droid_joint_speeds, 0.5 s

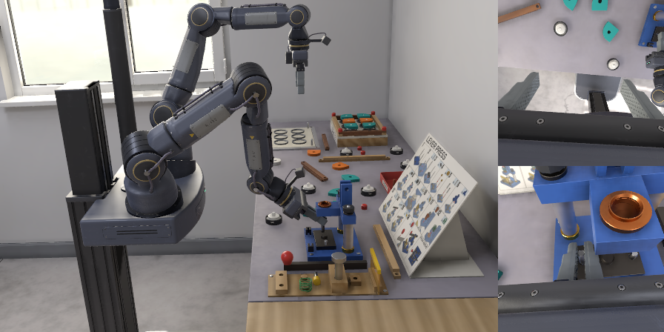R joints -16 62 -3 116 29 -53 -23, 539 -81 72, 80 0 -61, -1 -100 0, 8. L joints -12 23 0 70 -20 91 12, 497 219 411, 0 0 -100, 0 -100 0, 110. Torso joints 578. Base. Camera 406 -1514 772, -5 94 -34, 100 3 -5

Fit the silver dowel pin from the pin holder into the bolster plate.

[0.01, 0.04, 0.00, -0.03, -0.02, -0.01, 0.02, 1.00, 0.00, 0.00, 0.00, 0.00, 0.00, 0.00, 0.00, 0.00, 0.000, 0.000, 0.000, 0.000]
